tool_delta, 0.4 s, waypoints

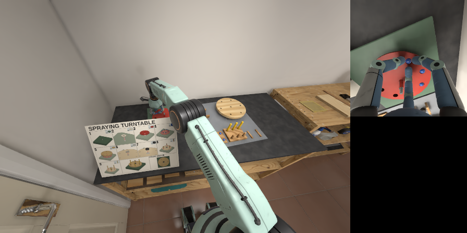R -138 620 603, -6 99 12, 63 -6 77, 19, tips 0 -17 146, 15 9 146, -16 9 146. Base. Camera 692, 0 74 67, 100 0 0

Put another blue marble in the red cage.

R500500497500500500506t500497501i502501500m498501500
